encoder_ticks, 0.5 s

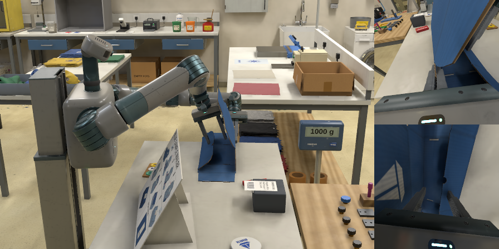R joints 118 -12 -117 90 -81 60 19, 575 190 861, 34 3 -94, -92 20 -33, 71. L joints 71 47 -70 68 133 -82 -86, 667 240 832, -14 -84 -53, -99 17 -2, 3. Torso joints 554. Base. Camera 308 -1781 1617, 6 94 -33, 100 -7 -2
3396,1910,718,3069,1131,2728,2264,71,2852,2581,1255,2818,3561,1111,1073,3,554,0,0,2048

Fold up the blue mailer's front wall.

3393,1901,695,3073,1093,2712,2292,68,2856,2573,1252,2807,3563,1092,1070,0,553,0,0,2048
